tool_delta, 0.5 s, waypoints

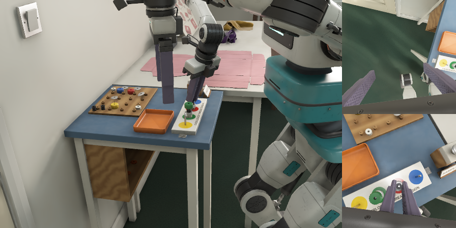R 54 501 1123, -23 94 25, 73 0 68, 15. L -27 303 754, 0 100 0, -12 0 99, 128. Base. Camera 561, -2 45 89, 100 4 0

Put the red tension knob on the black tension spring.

R503500491500500500520 B500500500
